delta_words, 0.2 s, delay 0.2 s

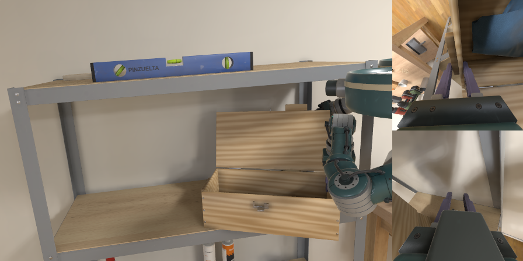R 397 275 1179, -70 40 59, 70 54 46, 29. L 393 412 850, 9 94 33, -95 -1 30, 25. Camera 510, -2 23 97, 100 7 0

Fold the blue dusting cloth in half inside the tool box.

R right 0 L right 2 down 1 cw 1 open 23
